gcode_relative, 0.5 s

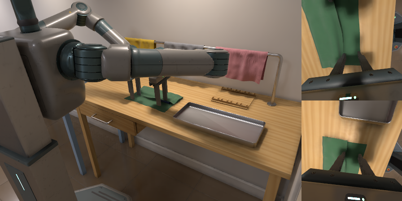R 507 -250 832, 5 0 -100, -99 14 -5, 52. L 530 -63 820, 0 0 -100, -99 13 0, 48. Base. Camera -428 -751 1419, 75 46 -48, 48 -87 -8

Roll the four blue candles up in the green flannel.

T1 G91 G1 X13.3 Y-1.0 Z-0.5 A-0.3 B0.1 C0.1 S44.5
T2 G91 G1 X14.9 Y-1.8 Z0.2 A0.0 B0.0 C0.0 S43.9
